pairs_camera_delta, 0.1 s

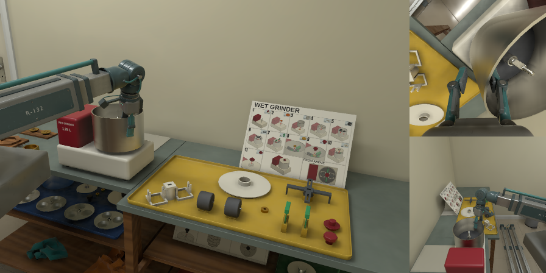R -287 -26 1255, -18 83 53, -53 -53 66, 40. Base. Camera 654, 5 -93 -37

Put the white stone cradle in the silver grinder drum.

position x=+5 y=-56 z=-24 rotation rx=-0.1 ry=+1.9 rz=+0.7 grip=+16
